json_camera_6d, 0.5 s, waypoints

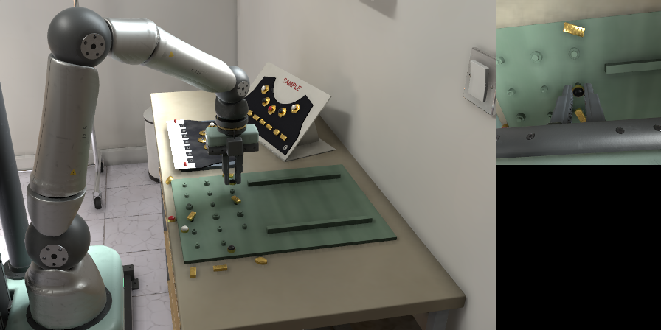R -35 30 1321, 0 89 46, 98 -8 17, 15. Camera 671, 0 -89 -45
{"arm": {"position": [-0.035, 0.030, 1.321], "rotation": [-0.186, -0.449, 0.874, 0.983, -0.082, 0.167], "gripper": 0.015}}

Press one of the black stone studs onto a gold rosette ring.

{"arm": {"position": [-0.064, -0.048, 1.399], "rotation": [-0.187, -0.448, 0.874, 0.982, -0.083, 0.168], "gripper": 0.000}}
